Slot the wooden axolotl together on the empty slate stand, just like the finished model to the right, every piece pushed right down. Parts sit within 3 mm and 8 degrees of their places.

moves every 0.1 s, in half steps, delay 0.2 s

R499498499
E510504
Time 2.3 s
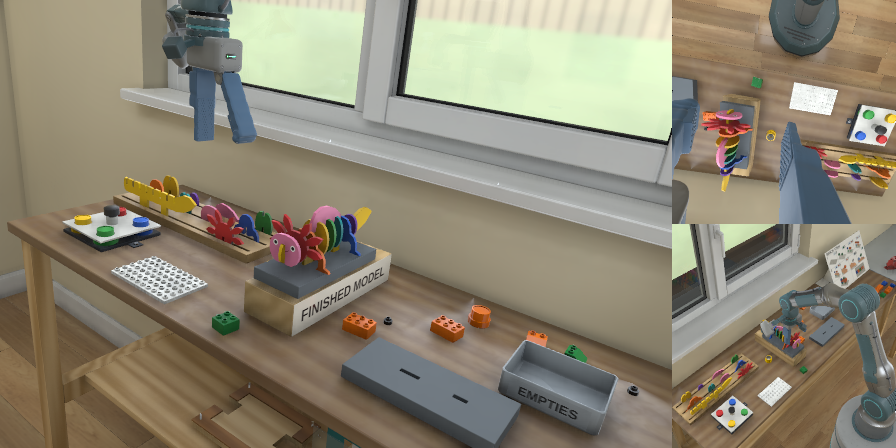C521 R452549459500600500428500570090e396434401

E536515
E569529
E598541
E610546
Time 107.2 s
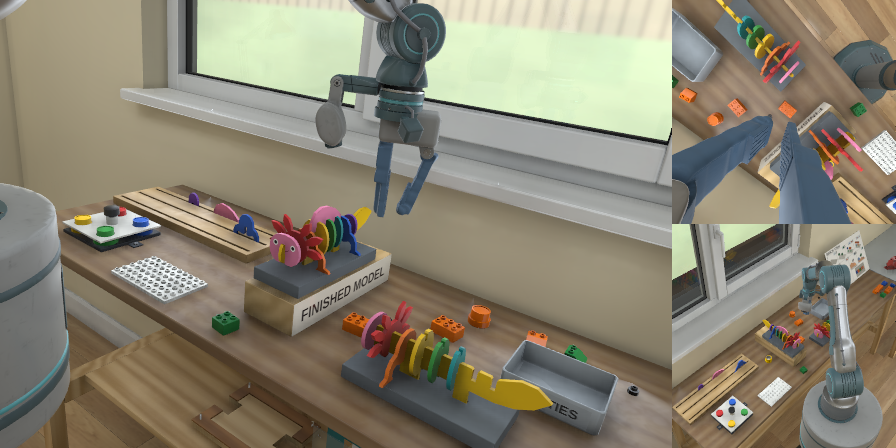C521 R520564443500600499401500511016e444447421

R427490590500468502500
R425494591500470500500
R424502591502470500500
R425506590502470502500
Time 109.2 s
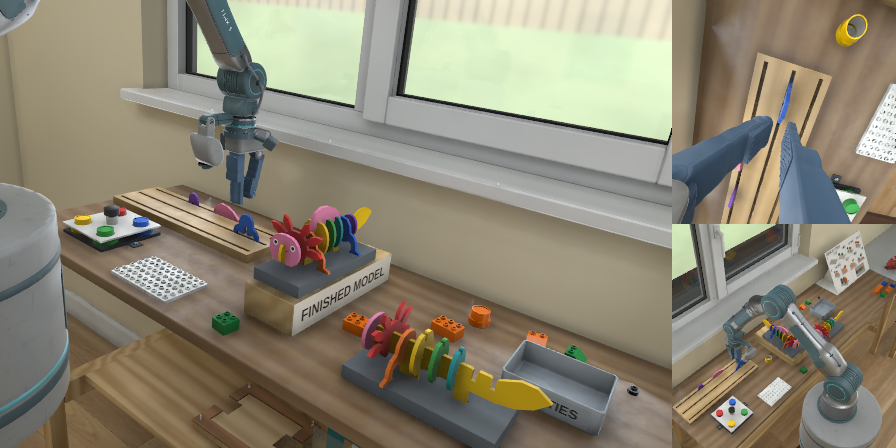C521 R455598524501600499440500420016e422462471

hold
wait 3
R502498496
hold
hold
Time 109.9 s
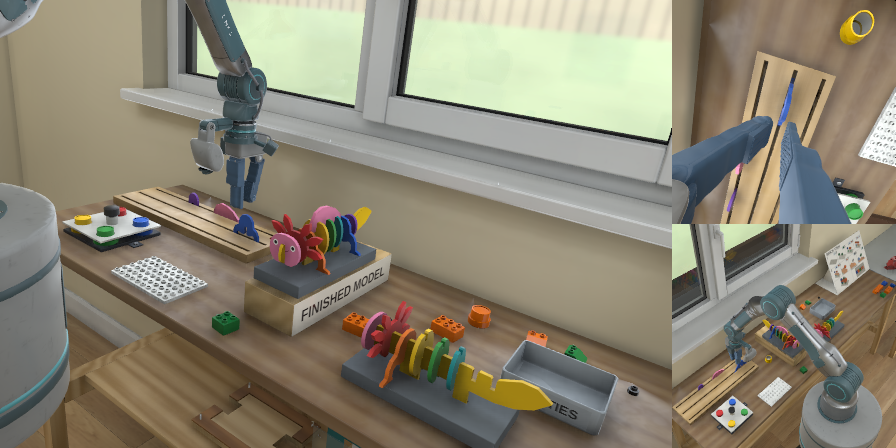C521 R456598524500600500440500420016e422462471

hold
R499502498
R499510498
R499532498
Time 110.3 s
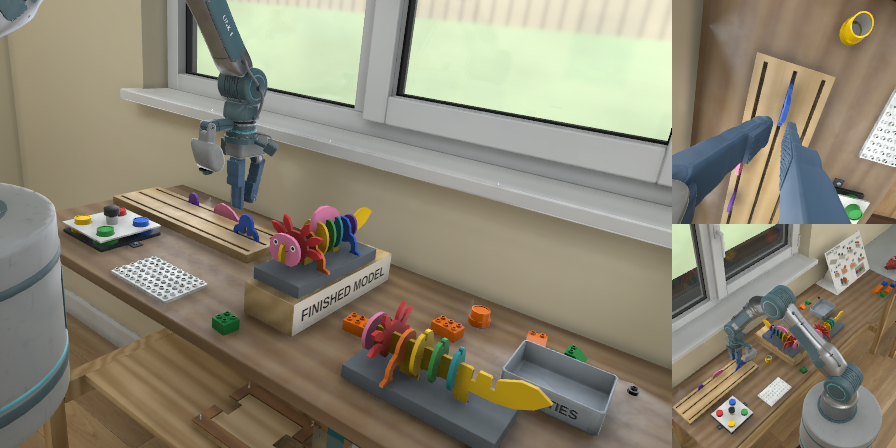C521 R456599524500600500440500420016e422463471

R500548500
R499546498
R500526500
R499510498
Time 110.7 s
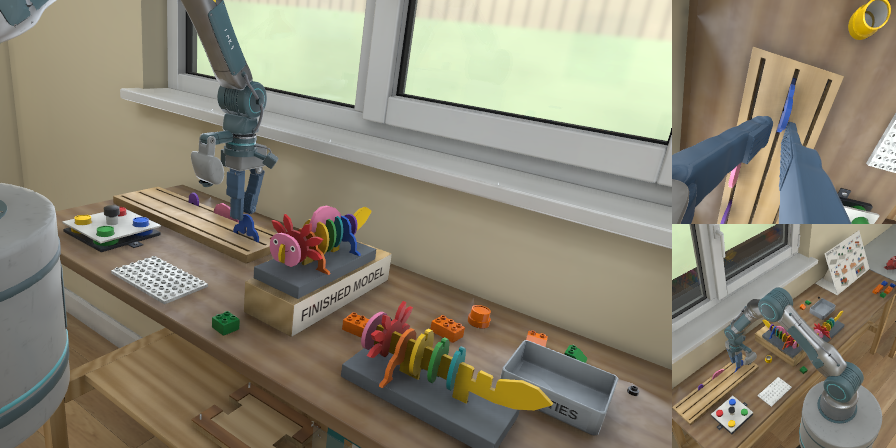C521 R456607524500600500440500420016e424468474

hold
hold
hold
R500496497501500502484
hold
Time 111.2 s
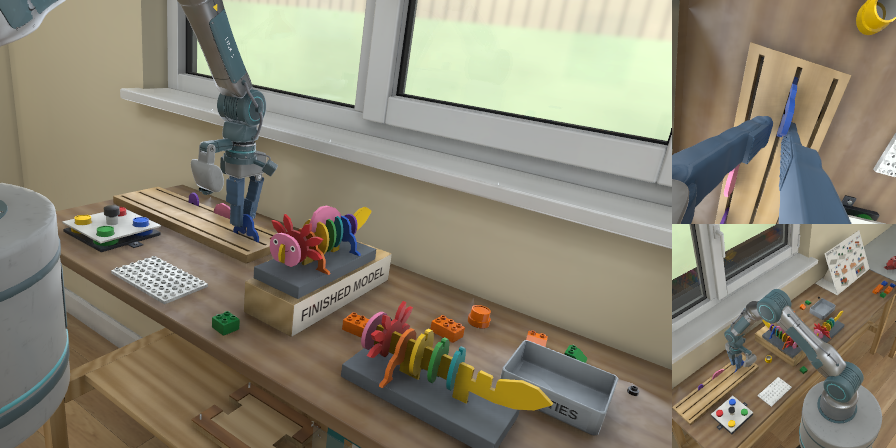C521 R456609524500600500440500420016e425469475

hold
R499498498
hold
hold
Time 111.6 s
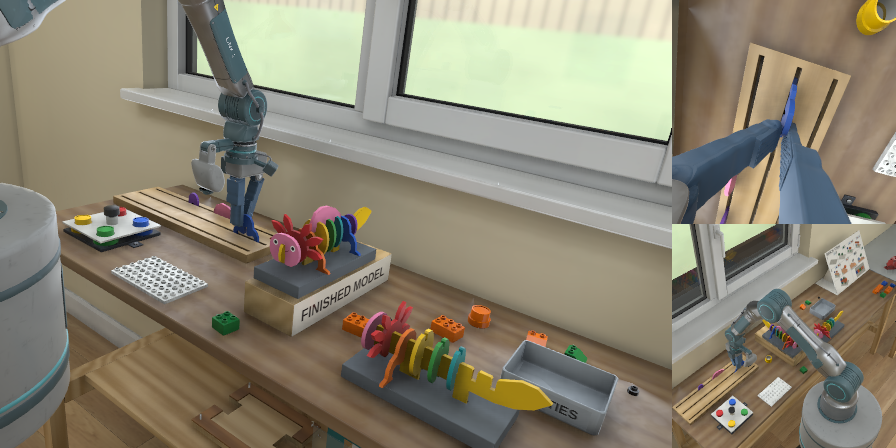C521 R456609524500600500440500420005e425469474

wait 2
R499484498
R499466498
R500434497
R502408496500502500500
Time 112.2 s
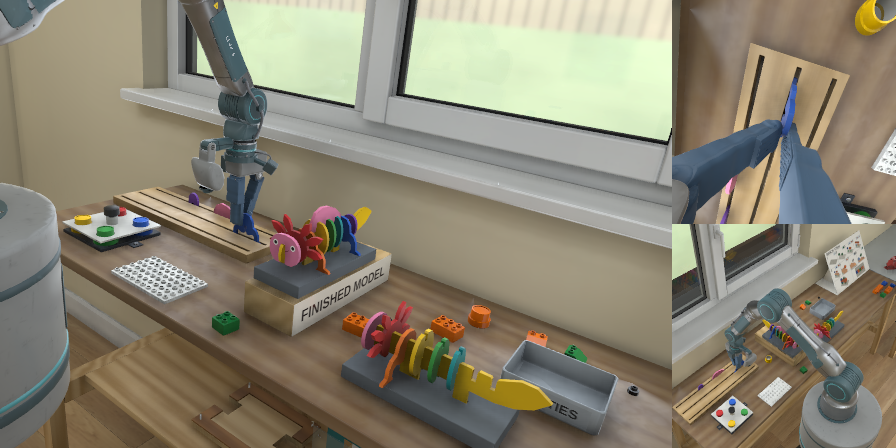C521 R456606524500600500440500420005e424467473

R510392487500512500500
R521394474500520500500
R532400459498526501500
R539408450498526501500
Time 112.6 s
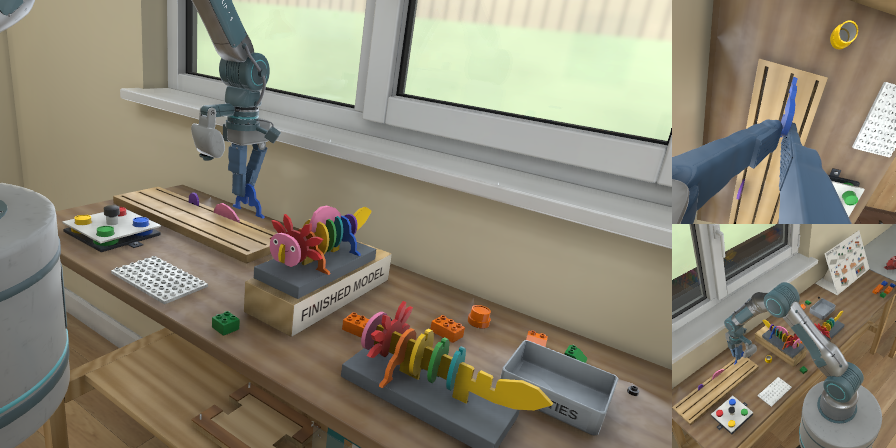C521 R459583521500600501432501426005e420455464

R546414441500526500500
R552422436499526499500
R554430431497528500500
R556438427497528500500
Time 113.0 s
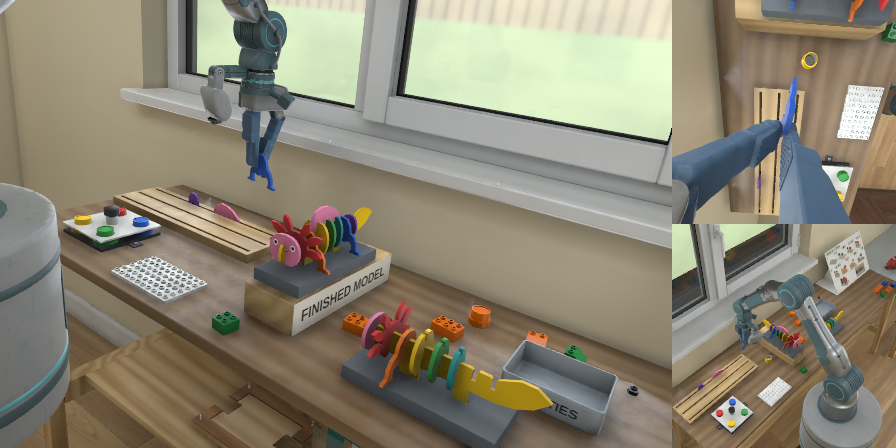C521 R467568510500600501421501439005e420444452

R561446423500526500500
R564454420500526500500
R566462418498526499500
R566468417498526499500
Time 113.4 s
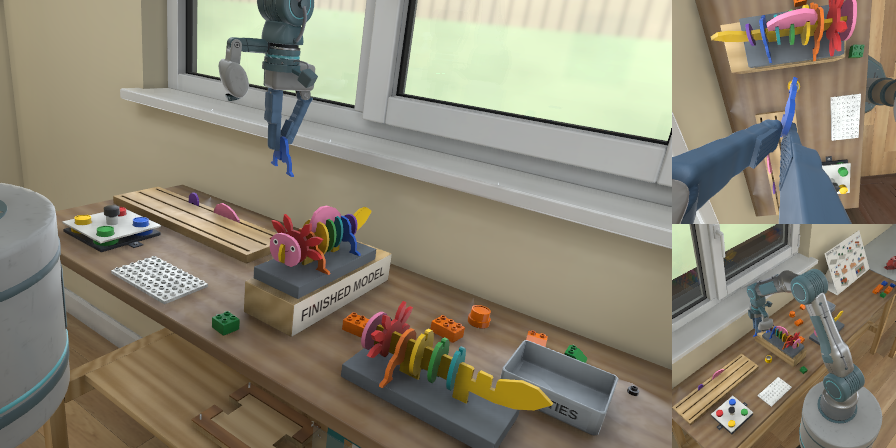C521 R480556494499600501410500456005e422439440

R567474416498526499500
R568480412498528499500
R568490413498528499500
R569494413499526498500
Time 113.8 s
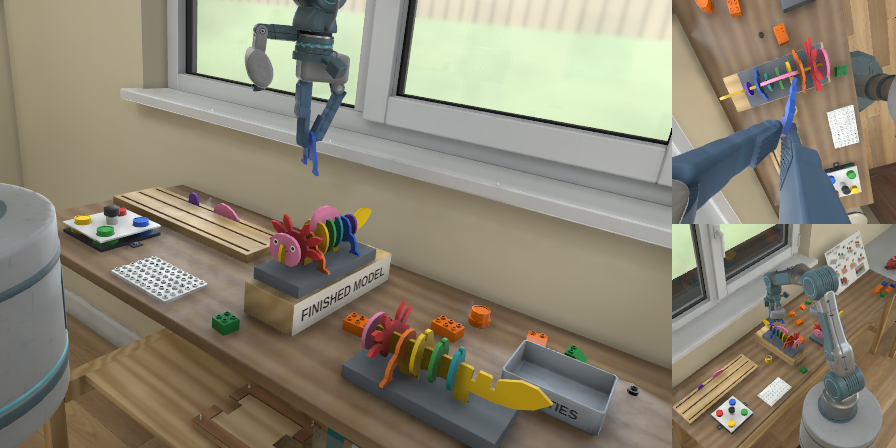C521 R496551474499600501403499477005e426438432

R567500414498526498500
R567504414498526498500
R566508415498526498500
R566514414500526500500
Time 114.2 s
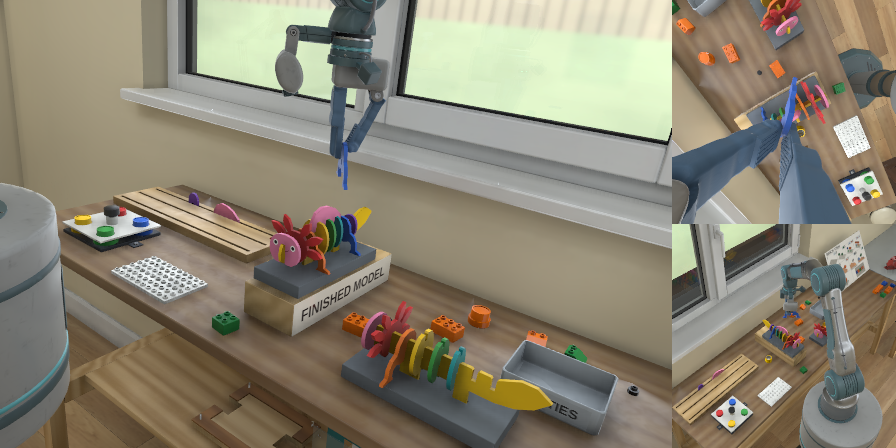C521 R511552456500600500400500496005e434440425

R566516415500526498500
R566522416498526498500
R564524417498526498500
R564528417500528498500
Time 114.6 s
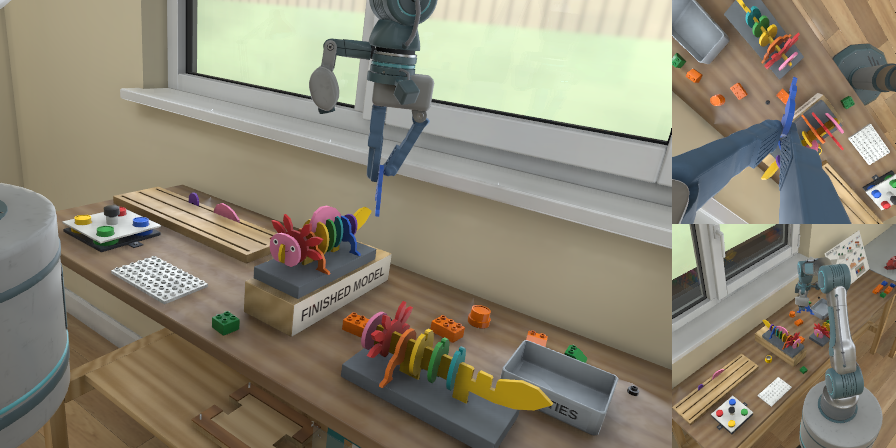C521 R523555440500600500401500513005e443445418

R563530418500528498500
R562534420500526498500
R563538422499526498500
R562542422499526498500
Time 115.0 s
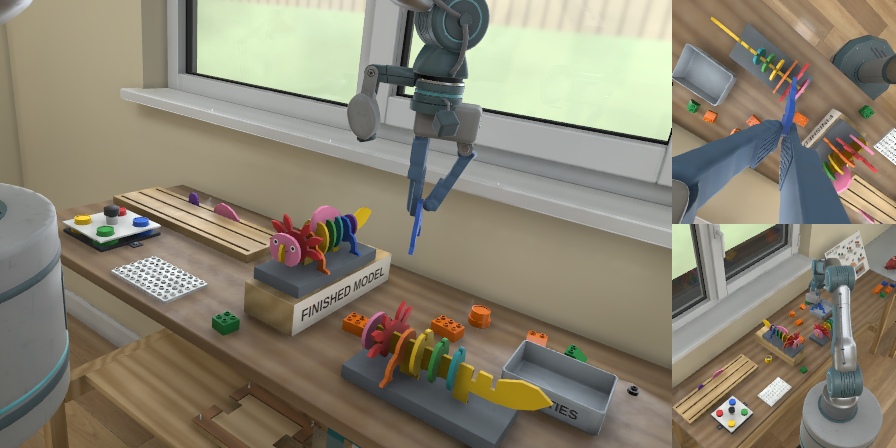C521 R539563421500600501406499535005e454454411

R560546423499526498500
R556550424499526498500
R554558430499526498500
R546562439499524498500
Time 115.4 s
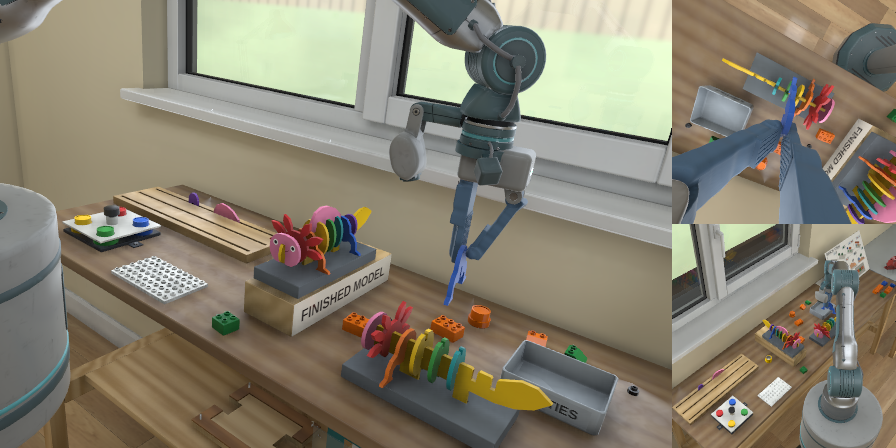C521 R552574405499600501415499552005e465467404

R527554464498516497500
R509536489
R498514501
R497504502
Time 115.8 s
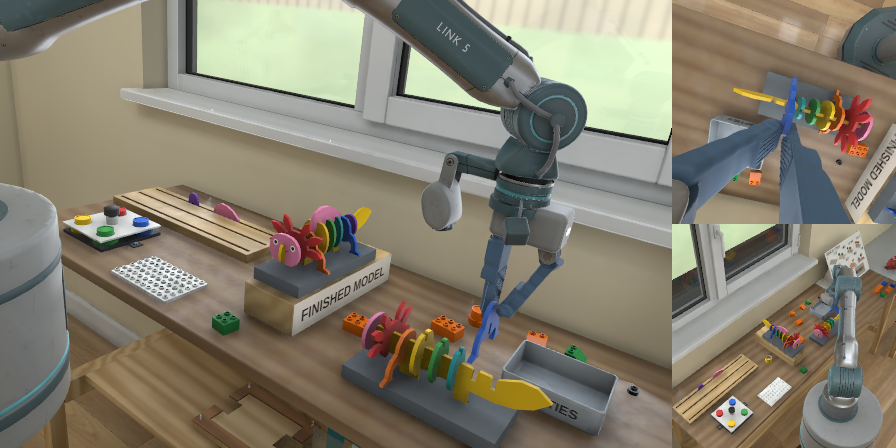C521 R558584398500600500420500560005e471478400

hold
hold
hold
hold
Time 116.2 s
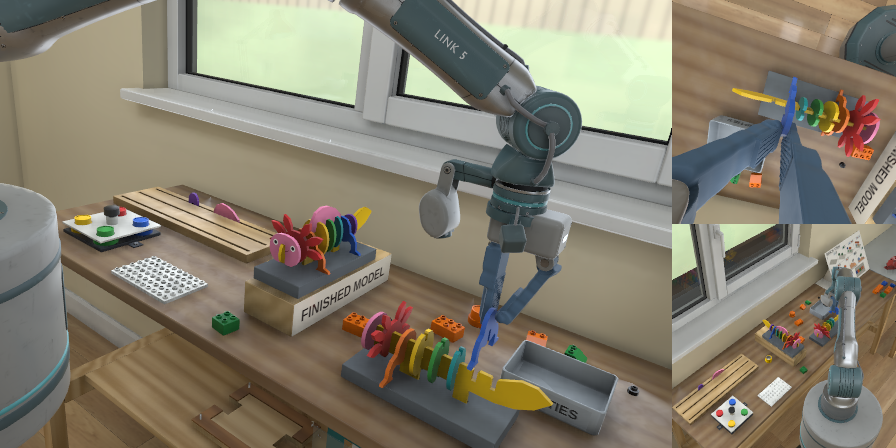C521 R557585398501600500420500560005e471479400

R494496502
R492496503
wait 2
R497496500
hold
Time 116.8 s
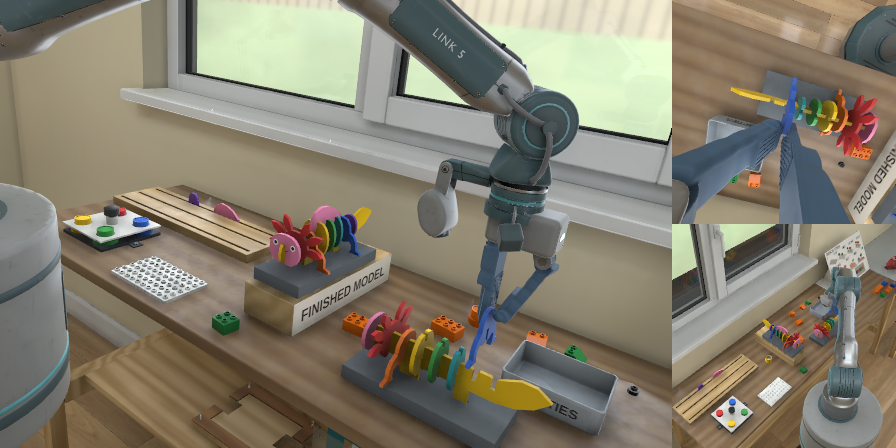C521 R557585399501600500420500560005e471478400

R497500500501500502500
R497512500502502503500
R497528500502502503500
R497542500
R497548500502500499500
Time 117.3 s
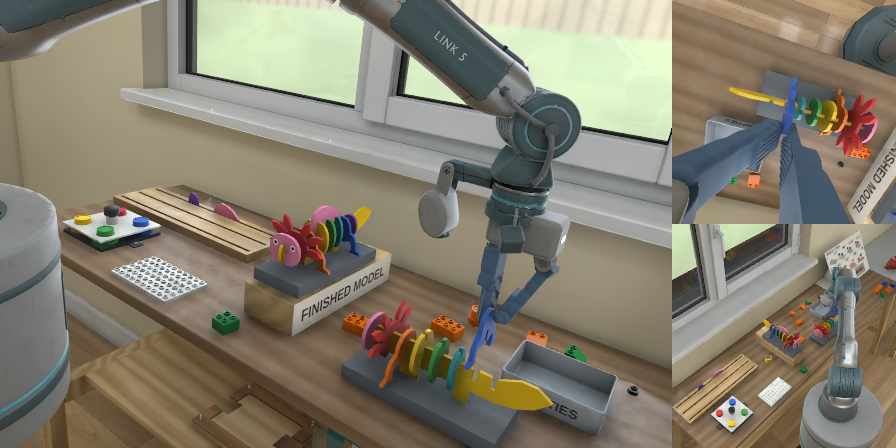C521 R557588399498600501421498561005e473481400

R497544500
R497538500
R497532500
R496526501
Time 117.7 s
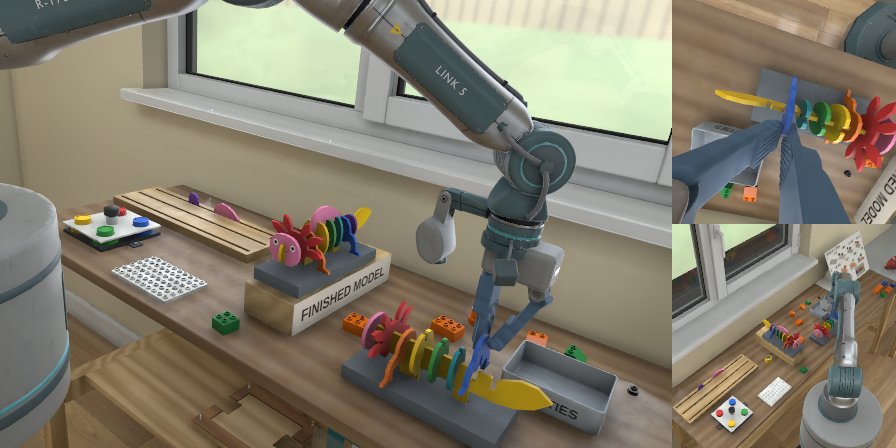C521 R557597398499600502421498561005e475487399

R496522501
R496516501
R496512501
R496506501
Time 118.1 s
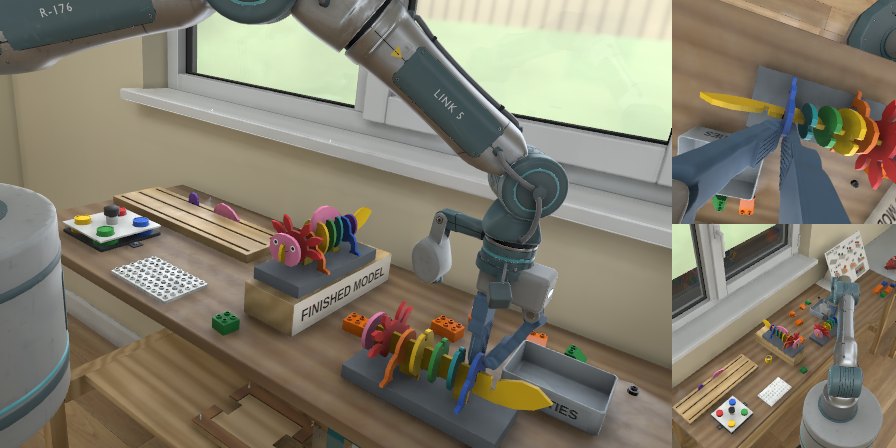C521 R557603399499600502421498561005e476490399

R496502501
hold
hold
R496498501500500500510
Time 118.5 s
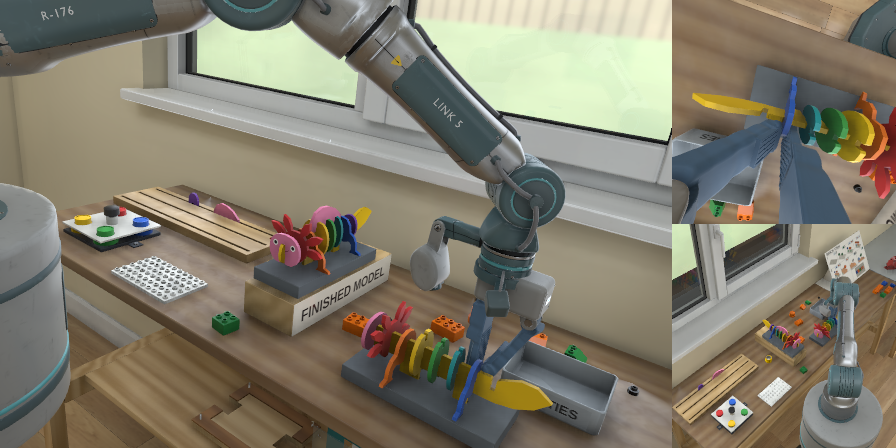C521 R557604399499600502420498561005e476490399

hold
hold
hold
hold
hold
